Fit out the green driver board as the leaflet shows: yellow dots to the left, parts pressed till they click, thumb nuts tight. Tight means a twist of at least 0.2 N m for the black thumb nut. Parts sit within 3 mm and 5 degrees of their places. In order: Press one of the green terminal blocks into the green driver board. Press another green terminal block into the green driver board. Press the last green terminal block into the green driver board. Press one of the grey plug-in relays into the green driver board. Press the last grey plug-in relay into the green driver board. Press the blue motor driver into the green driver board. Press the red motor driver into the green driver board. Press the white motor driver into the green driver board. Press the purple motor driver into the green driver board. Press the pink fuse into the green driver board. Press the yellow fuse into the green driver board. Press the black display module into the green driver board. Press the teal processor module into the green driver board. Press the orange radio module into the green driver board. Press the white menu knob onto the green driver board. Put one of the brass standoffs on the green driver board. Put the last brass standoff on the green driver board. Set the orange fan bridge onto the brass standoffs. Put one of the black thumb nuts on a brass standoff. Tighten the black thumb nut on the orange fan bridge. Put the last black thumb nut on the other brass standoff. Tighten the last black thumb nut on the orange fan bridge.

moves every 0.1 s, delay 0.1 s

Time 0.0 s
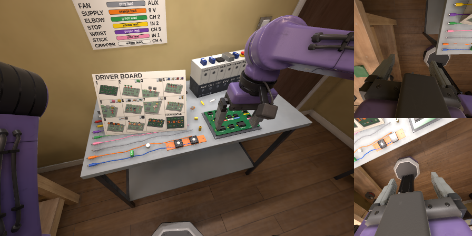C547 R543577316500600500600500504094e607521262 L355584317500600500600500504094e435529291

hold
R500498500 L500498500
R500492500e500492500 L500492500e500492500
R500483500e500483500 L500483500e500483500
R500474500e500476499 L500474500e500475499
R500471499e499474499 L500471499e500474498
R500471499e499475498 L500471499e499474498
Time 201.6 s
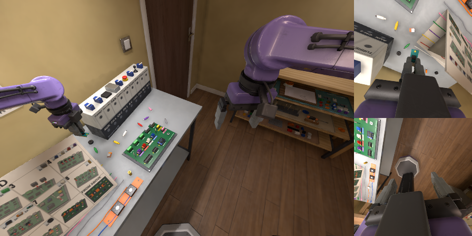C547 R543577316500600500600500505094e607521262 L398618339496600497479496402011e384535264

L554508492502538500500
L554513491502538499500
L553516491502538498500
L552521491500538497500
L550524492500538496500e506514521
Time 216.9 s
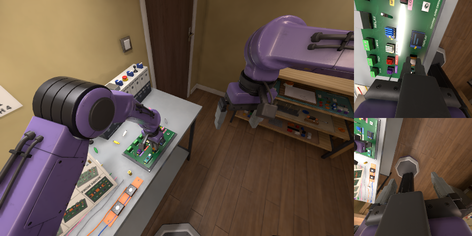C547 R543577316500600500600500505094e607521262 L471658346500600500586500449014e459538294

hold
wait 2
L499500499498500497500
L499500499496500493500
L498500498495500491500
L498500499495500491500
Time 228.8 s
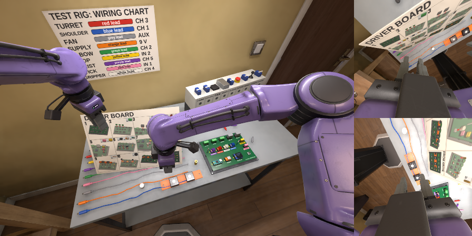C547 R490627306501600499483501599036e571544305 L432594330500600500586500448024e433503254

R459540492500461501500e461542513
R459541493500461501500
R460542493500461501500
R462541493501462501500
R466538493501465501500e467539497
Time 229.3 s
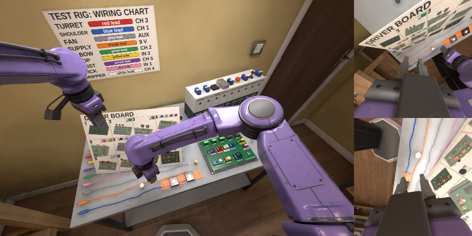C547 R471646303501600499429501570036e551563310 L432594330500600500586500448024e433503254

R471533494501471501500e475540495
R480526496501479501500e483533495
R488519498501487501500
R494510500
hold
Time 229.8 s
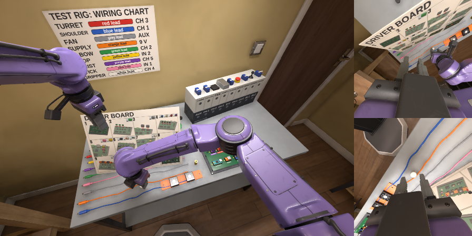C547 R460659300500600500408500539036e540578308 L432594330500600500586500448024e433503254

hold
hold
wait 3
R501506500
R502512501
R502518501
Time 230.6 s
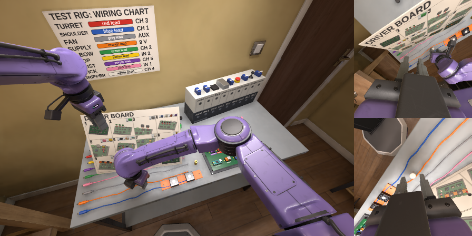C547 R460660301500600500408500539036e539579308 L432594330500600500586500448024e433503254

R501519501
R500515500
R500510500e500509499
R500505500
hold
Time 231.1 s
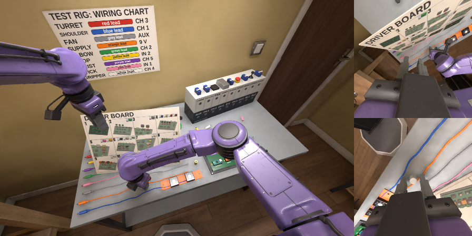C547 R460667301500600500408500539036e539583307 L432594330500600500586500448024e433503254

hold
R500500500500500500464
hold
hold
hold
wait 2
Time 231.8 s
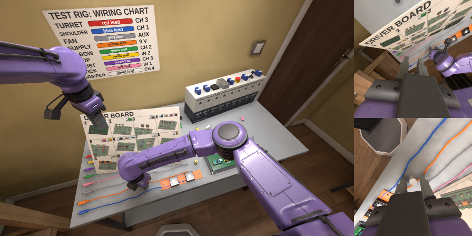C547 R460668301500600500408500539025e539584307 L432594330500600500586500448024e433503253

hold
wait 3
R500492500
R502484500
R509475502500501500500
R519471505500503499500e519481507
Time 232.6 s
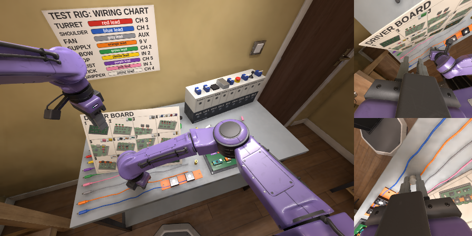C547 R460664301500600500408500539019e539582308 L432594330500600500586500448024e433503253

R535474510500505499500e535480510
R550481514500507500500e549482509 Le500500500
R560488517499508500500e558486508
R563490518499508499500e560486502
R564495517499508499500e561491497
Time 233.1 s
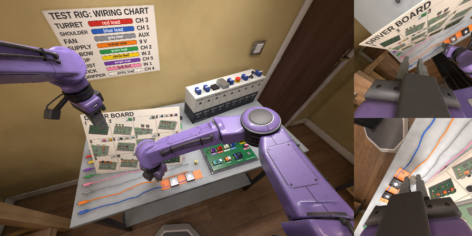C547 R480654307499600500412499548019e557573311 L432594330500600500586500448024e433503253

R563496517500508499500e561491492
R563497517500508499500e559493488 Le500500500
R563497517500508499500e557493483
R563497518499508499500e555495479
R564499518499508499500e555497474
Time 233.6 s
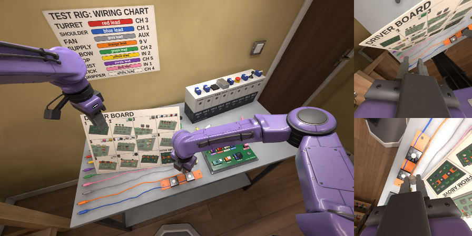C547 R509652315499600501419499559019e585570307 L432594330500600500586500448024e433503254

R564500518499508499500e553499470
R564500518500508499500e549500467
R563499517500508499500e544503465
R563500517500508499500
R563500517500508499500
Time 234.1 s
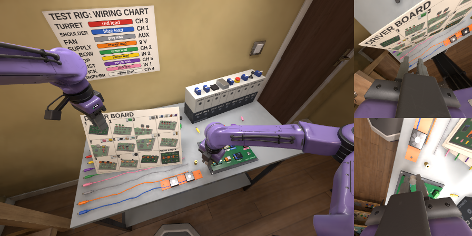C547 R538652323499600500427500568019e609569293 L432594330500600500586500448024e433503254

R564500518500508499500
R564500518500508499500
R563501518500508500500
R563502517500508500500e519507469
R562503518500508499500
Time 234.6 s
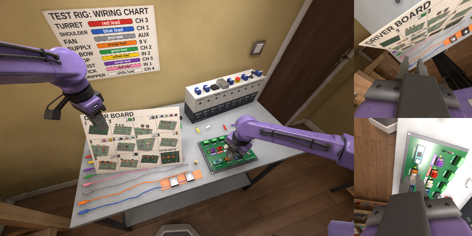C547 R568652331499600500437500577019e623570277 L432594330500600500586500448024e433503254

R560505517500507499500
R554507516500507499500
R541509511
R527510507500503499500
R513507503
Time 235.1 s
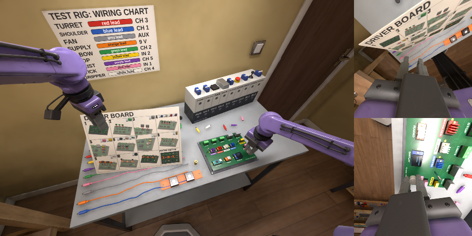C547 R592655338500600499445500583019e628572268 L432594330500600500586500448024e433503254

R505503502501501500500
hold
hold
hold
hold
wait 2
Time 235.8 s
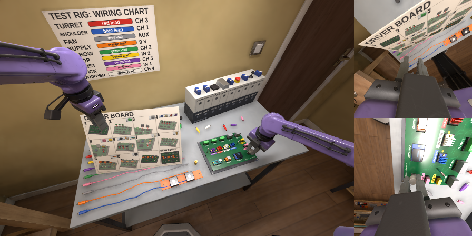C547 R594656339500600500446500584019e628573267 L432594330500600500586500448024e433503254

hold
R501499501
R502500502
R501501502
R500503501
R500503500
R500503500
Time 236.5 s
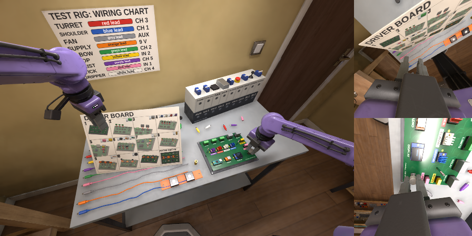C547 R595657339500600500446500584019e628573268 L432594330500600500586500448024e433503254

R500504500
R500505500
R500507500
R500508500
R500509500
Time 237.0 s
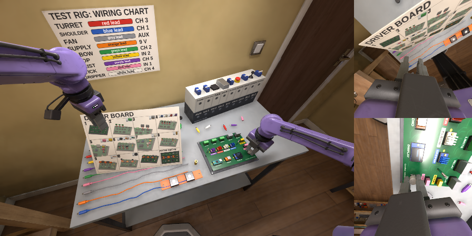C547 R595659339500600500446500584019e628573268 L432594330500600500586500448024e433503254

R500507500
R500506500
R500505500
R500505500
hold
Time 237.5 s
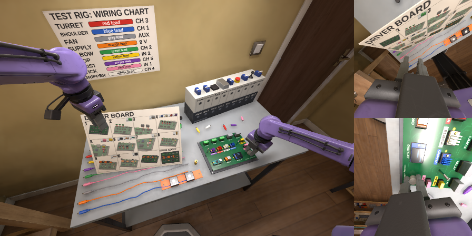C546 R595661340500600501446500584019e627573270 L432594330500600500586500448024e433503254

R500503500
R500500500
R500499500
hold
hold
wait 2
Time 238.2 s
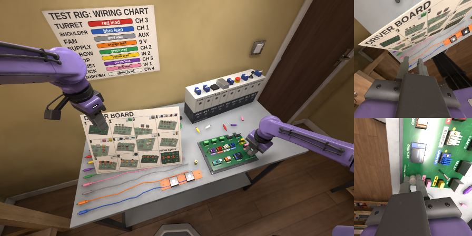C547 R595661339500600500446500584019e627573269 L432594330500600500586500448024e433503254

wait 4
R500498500500500500515
R500498500500500500510
hold
hold
R499497500
R499490500
